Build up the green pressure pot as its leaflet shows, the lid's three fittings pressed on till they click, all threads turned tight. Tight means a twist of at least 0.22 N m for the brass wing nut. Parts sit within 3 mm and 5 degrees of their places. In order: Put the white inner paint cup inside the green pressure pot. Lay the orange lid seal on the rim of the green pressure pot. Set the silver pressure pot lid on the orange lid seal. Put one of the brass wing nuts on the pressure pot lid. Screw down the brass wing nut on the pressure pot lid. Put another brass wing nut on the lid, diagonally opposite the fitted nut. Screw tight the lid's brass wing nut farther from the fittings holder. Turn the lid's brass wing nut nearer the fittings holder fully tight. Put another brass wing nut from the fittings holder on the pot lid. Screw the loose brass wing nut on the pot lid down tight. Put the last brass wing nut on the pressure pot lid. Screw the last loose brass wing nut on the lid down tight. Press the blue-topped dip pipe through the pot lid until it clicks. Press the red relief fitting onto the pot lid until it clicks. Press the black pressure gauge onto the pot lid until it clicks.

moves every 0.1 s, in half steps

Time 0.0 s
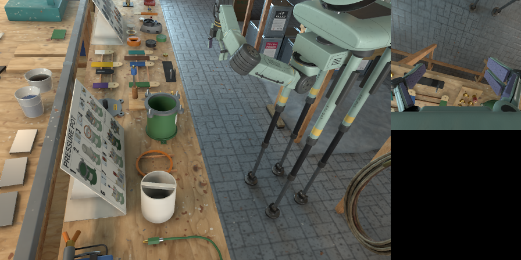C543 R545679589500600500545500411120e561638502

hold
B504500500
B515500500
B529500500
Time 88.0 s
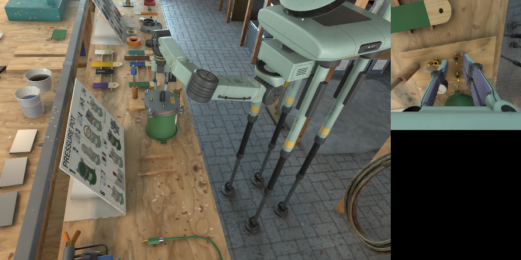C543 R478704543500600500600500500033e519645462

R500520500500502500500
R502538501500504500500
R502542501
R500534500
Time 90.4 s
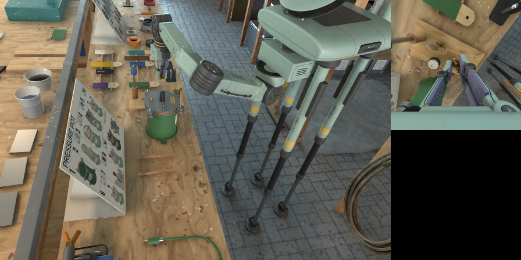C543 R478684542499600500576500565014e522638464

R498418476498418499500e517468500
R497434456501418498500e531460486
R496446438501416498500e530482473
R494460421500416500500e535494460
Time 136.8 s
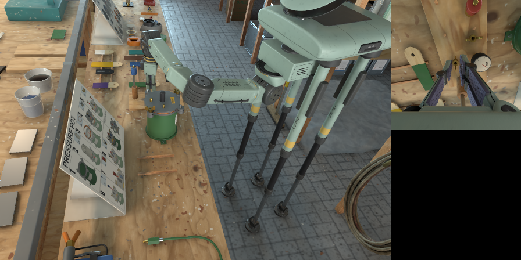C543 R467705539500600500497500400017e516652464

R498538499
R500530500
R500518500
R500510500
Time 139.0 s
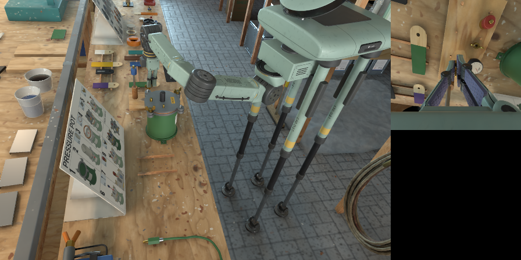C543 R467695539500600501547500412003e518645465

R501430496500408500500
R503434493500408500500
R509442482500410500500e519468496
R516450470498410499500e523476483
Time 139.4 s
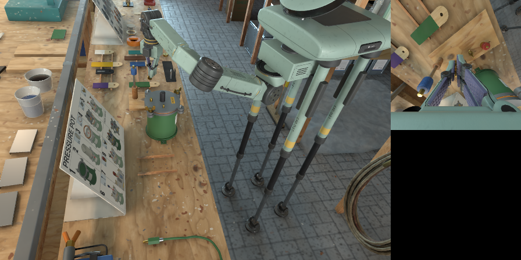C543 R468682538500600501589501455003e522635465

R521462455498410499500e525490469
R527468446500408500500e533490459
R531476441500408500500e541490454
R532476439501408498500e541494454
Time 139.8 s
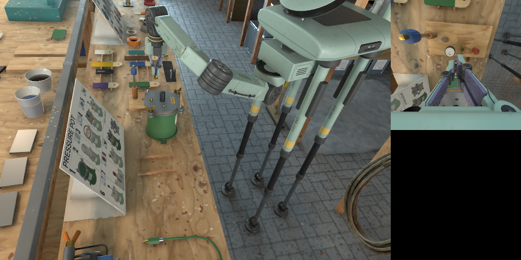C543 R474673526499600500595501532003e529632457

R532478439501410498500e546488458
R533478435499408497500e544496457
R532478437498410499500e546492462
R530478437498408499500e554482465
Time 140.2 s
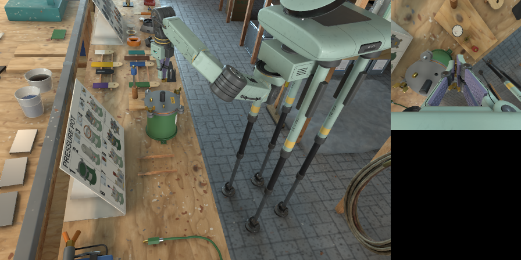C543 R481668512499600500553500585003e540631447

R532476437499408497500e550492465
R534476438501408498500e555490467
R532478437500408500500e553496469
R532478439498410499500e553494473
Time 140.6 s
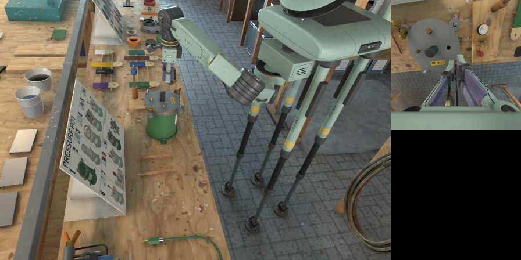C543 R488663498499600500486500599003e552629439

R532478437499408497500e564482479
R533478435501408498500e557490479
R532476437500410500500e556492481
R532480437498410499500e563484487
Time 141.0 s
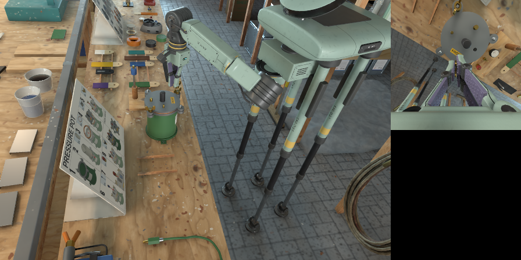C543 R496658484499600500425499566003e566627434

R532484439499410497500e554494486
R528488444500418500500e549496489
R518502464500448500500
R506512489
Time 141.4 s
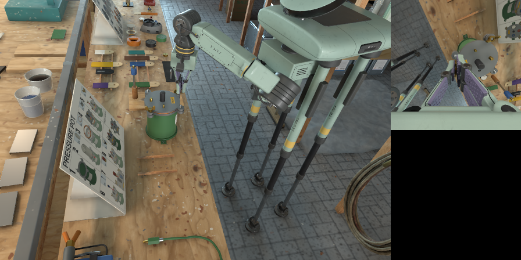C543 R502656473499600500401499516003e577625432

R500512500499498497500
R500506500
R500502500500500500500
hold
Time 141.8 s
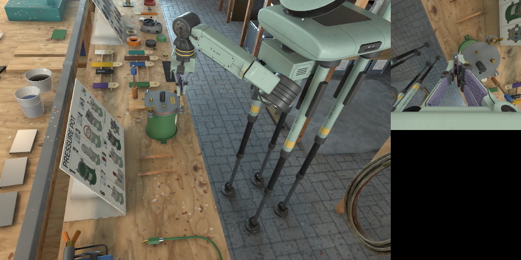C543 R502658473500600500401501515003e577625432

hold
hold
hold
R500516500
R500534500
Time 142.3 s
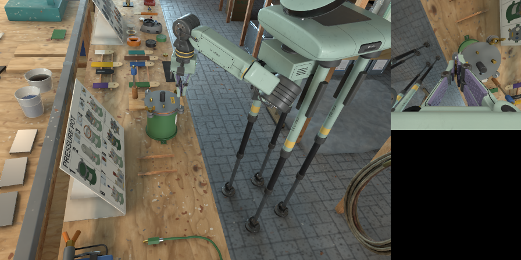C543 R502661473501600500401501515003e577626432

R500542500
R502544501499500502500
R501538503
R500528500
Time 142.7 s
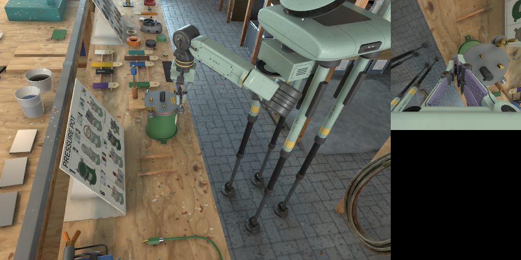C543 R502669473500600499401500515003e578629430

R498522499
R500516500
R500510500
R500506500
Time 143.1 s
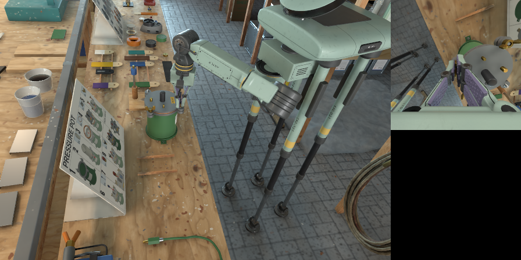C543 R502672473500600499401500515003e578630429

R500504500
hold
hold
R497502501502520501500
R495502502502542501515
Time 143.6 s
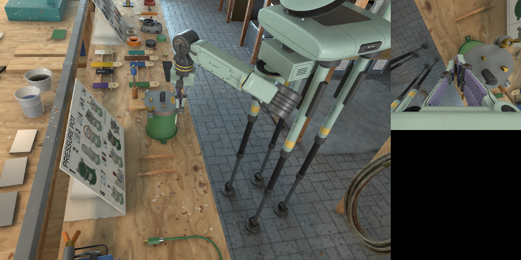C543 R501673473499600499402499521003e578632428

R494502504501572498500e471540487
R492502505501598498500
R491502507500608500500e471534491
R493502508500608500500e482518497
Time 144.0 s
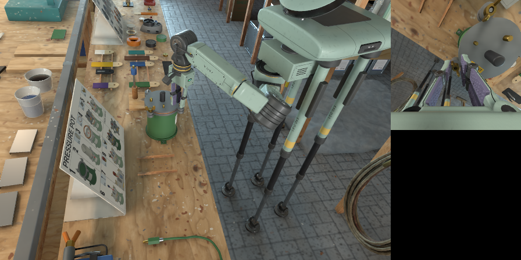C543 R500673474500600500436500577022e571640426

R496500509500606500500e491504501
R500500511500610500500e493502502
R505502510500608500500e498502499
R507502509502608501500e503500499
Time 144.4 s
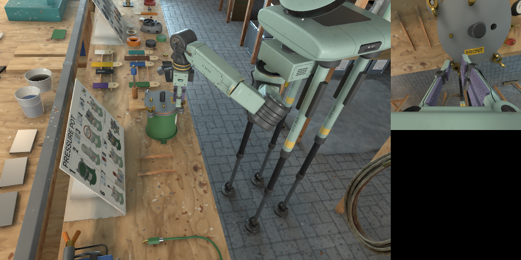C543 R500673476499600500502500600022e570641426

R509504505501608498500e505500498
R510504502501610498500e507500498
R510504497501608498500e507502498
R507504494500606500490e508502497
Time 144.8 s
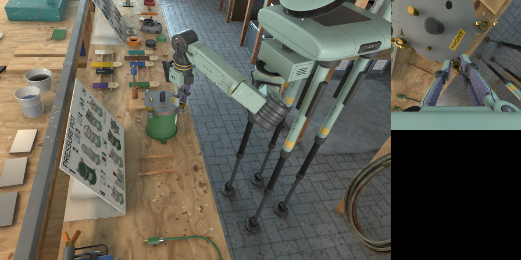C543 R501674477500600500581500558021e571641426

R504502495500610500500e505500498
R501502498500608500500e502498501
R500502500500610500500e496508499
R500502500500610500500e498504499
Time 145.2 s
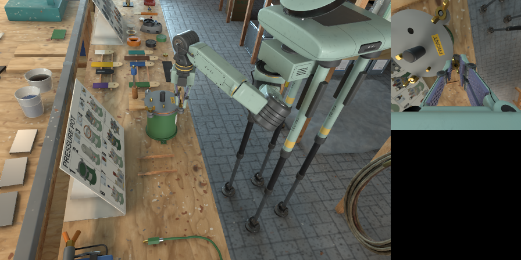C543 R502674476500600500600500491016e571641425

R498500499500610500495e502496501
R498500499500610500500e500500500
R498500499500610500500e500500500
R498500499500610500500e504494501
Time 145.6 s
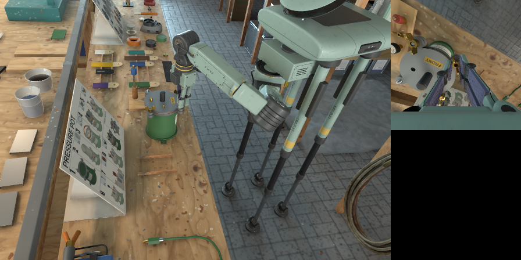C543 R502674476500600500552500414015e571641425

R497500501500610500500e498502499
R497500501500608500500e489518496
R497500501502608501500e493514495
R499500502502600501500
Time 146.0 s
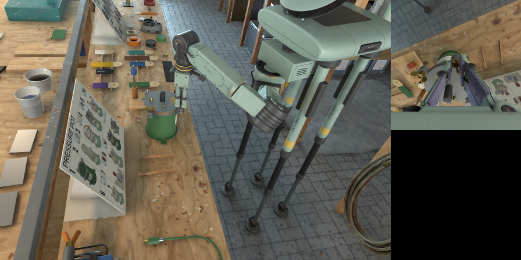C543 R502674476501600500472500404015e570643425

R499502502499562502500
R499500502500522500500
R499500504502504501500
hold
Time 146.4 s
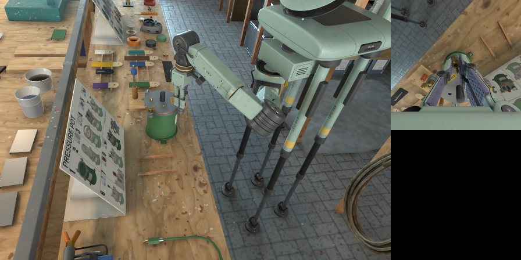C543 R502674476500600499446500416015e569646424

R500500500500500500500
hold
hold
hold
R499502502500498500529
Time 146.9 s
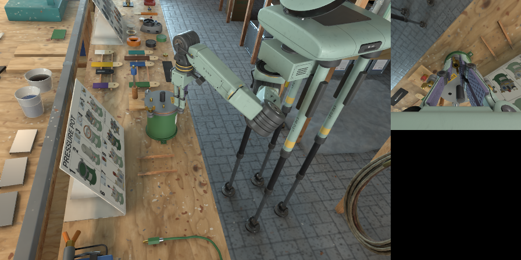C543 R502674476500600499446500416015e569646424

R499502502500494500500
R499502502502480501500
R500500500502464501500
R500500500500434500500
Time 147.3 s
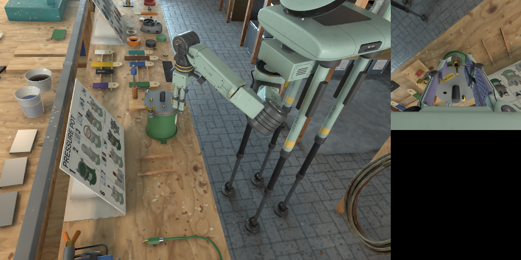C543 R502674476500600500465500406043e570645424

R500500500498406499500e525450512
R500500500500394500500
R498498499500390500500
R498500499500392500500e517470511
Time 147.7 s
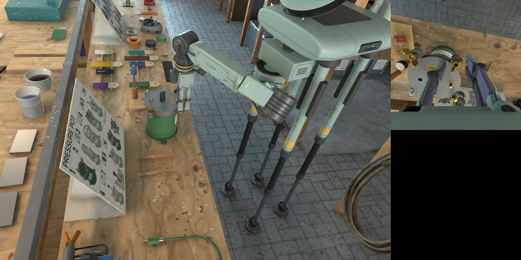C543 R502674476501600499543499410044e575634428

R500500500500392500500e506494502
R500500500499390502500e506496502
R498500499499390502500e502498501
R500500500500390500500e499504497
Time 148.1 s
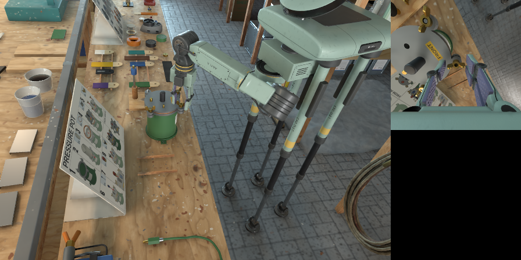C543 R502674476500600499592500461044e576632428

R500500500500390500500e499504497
R501500498500392500500e501502498
R501500498500390500500e503500499
R500500500500390500500e504498501
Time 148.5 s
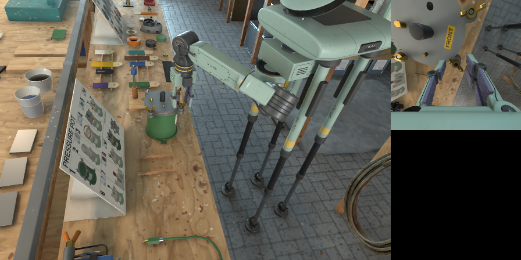C543 R502674476500600500586500551044e576632428

R500500500500390500500e502500501
R500500500500392500500e497508497
R500500500500392500500e502498501
R500500500500390500500e504494501
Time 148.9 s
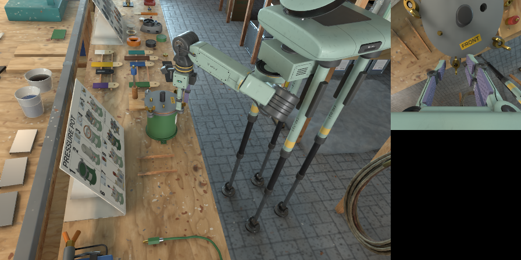C543 R502674476500600500520500598044e576632428

R500498500500390500500e501502498
R502500501500392500500e497508497
R500500500500392500500e502498501
R500500500500390500500e501496503
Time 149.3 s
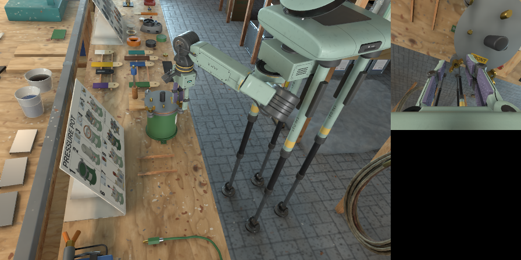C543 R502674476500600501450499586044e577632428

R502500501498392499500e498502499
R502500501500390500500e498502499
R500500500500392500500e500500500
R500500500500392500500e499498502
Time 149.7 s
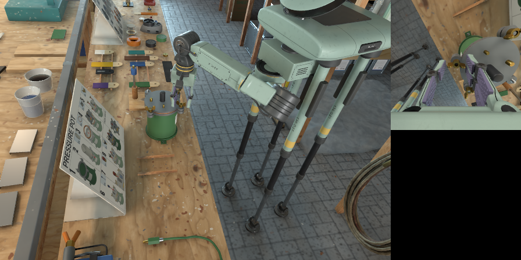C543 R502674476500600500401500512044e577632428

R500500500500392500467e504488506
R500500500500400500500
R500500500500412500500e504488506
R500500500500436500500
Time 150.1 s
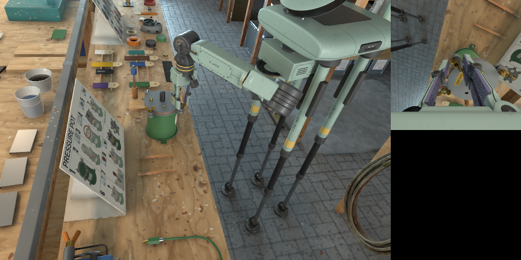C543 R502674476499600499414499450031e578629429

R500500500501462498500e500500500
R504500501501500498500
R502500501500536500500
R502500501502572501500
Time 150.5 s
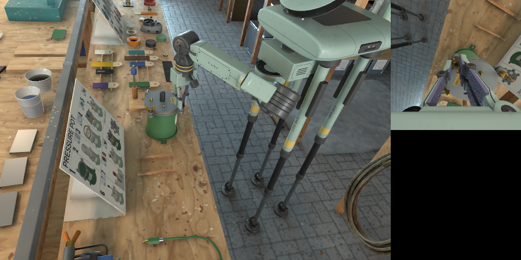C543 R502674476500600500412500452015e577631429

R502500501502596501500
R500500500500608500500e480540486
R500500500500612500500
R501500498500608500500e486526492
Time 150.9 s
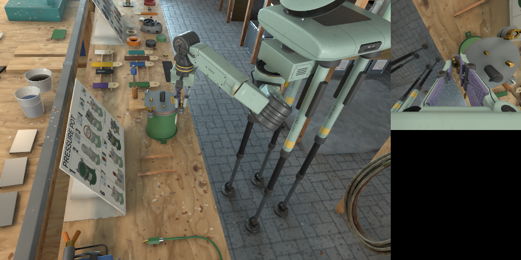C543 R502674476500600500405500531015e573640425

R501500498500608500500e497508497
R500500500500608500500e500500500
R500500500500610500500e500500500
R500500500500612500500e502498501
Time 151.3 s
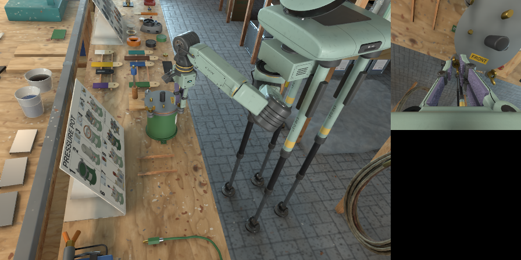C543 R502675476500600500459500591015e572641425

R500500500500610500500e502498501
R500500500500610500500e500500500
R500500500500610500500e500498500
R500500500500612500500e500498500
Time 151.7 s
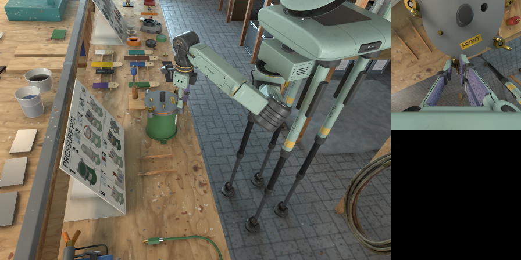C543 R502675476500600500540500592015e572641425

R500500500501610498500e494506500
R499500502501608498500e496502500
R499500502500610500500e504494501
R499500502500608500500e498502499
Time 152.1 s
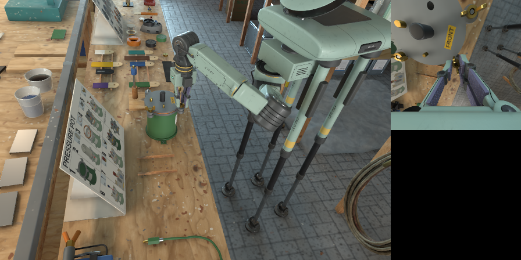C543 R502675476500600500595500533015e572641425

R499500502500610500500e498502499
R499500502500610500500e498504499
R499500502500612500500e498502499
R499500502501612498500e504492501
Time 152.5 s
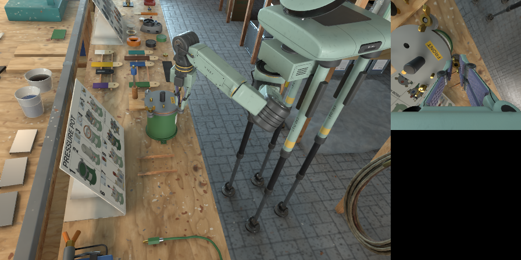C543 R502675476500600500588500452015e571641425

R501500503501610498500e500498500
R502500501500610500500e498504499
R502500501500610500500e504496501
R502500501500610500500e496508499
